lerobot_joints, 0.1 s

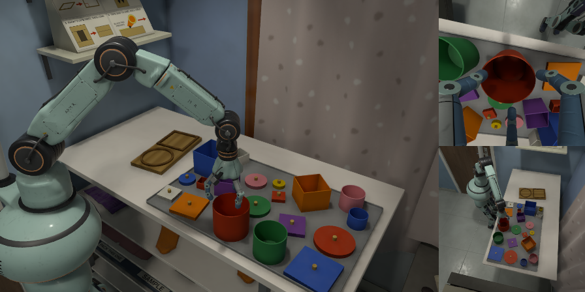R joints 51 37 91 4 49 -125, 344 -428 151, -1 0 -100, 32 95 -1, 92, tips 0 -54 146, 47 27 147, -47 27 146. Torso joints 314. Base. Camera -371 -966 862, 67 54 -51, 62 -79 -2
{"j1.pos": 50.7, "j2.pos": 37.5, "j3.pos": 90.9, "j4.pos": 4.3, "j5.pos": 48.9, "j6.pos": -124.9, "grip.pos": 65, "thumb_x.pos": 0.0, "thumb_y.pos": -54.2, "thumb_z.pos": 146.3, "index_x.pos": 47.0, "index_y.pos": 27.3, "index_z.pos": 146.6, "middle_x.pos": -46.8, "middle_y.pos": 27.1, "middle_z.pos": 146.3, "t1.pos": 314.0, "forward.pos": 0.0, "left.pos": 0.0, "turn_left.pos": 0.0}

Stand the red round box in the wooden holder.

{"j1.pos": 53.0, "j2.pos": 40.2, "j3.pos": 85.5, "j4.pos": 4.0, "j5.pos": 51.7, "j6.pos": -126.1, "grip.pos": 65, "thumb_x.pos": 0.0, "thumb_y.pos": -54.4, "thumb_z.pos": 146.3, "index_x.pos": 47.3, "index_y.pos": 27.6, "index_z.pos": 146.5, "middle_x.pos": -46.9, "middle_y.pos": 26.8, "middle_z.pos": 146.3, "t1.pos": 314.0, "forward.pos": -0.2, "left.pos": -0.1, "turn_left.pos": 0.0}
